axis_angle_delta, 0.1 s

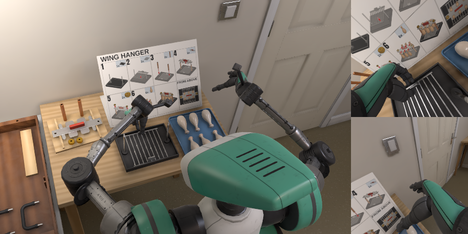R 595 -273 208, 65 40 -65, 51 -86 -1, 96, tips 15 -12 123, 21 106 124, 4 106 125, -13 107 122, -28 104 102. L 590 70 43, -19 1 -98, -98 1 19, 13, tips 15 -33 124, 23 -61 125, 6 -61 125, -10 -40 66, -21 -40 59. Base. Camera -262 342 1166, 59 -29 -76, -36 -93 8

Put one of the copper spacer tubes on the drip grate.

right position: 0.0 0.0 0.0; index: 0.0 0.0 0.0; ring: 0.0 0.0 0.0
left position: 0.0 0.0 3.0; rotation: -0.10 -0.98 -0.16 0.1; gripper: 1.3; thumb: 0.0 0.0 0.0; index: 0.0 0.0 0.0; middle: 0.0 0.0 -0.1; ring: 0.0 -0.1 -0.1; little: 0.0 0.1 0.1
base: 0.0 0.0 0.0
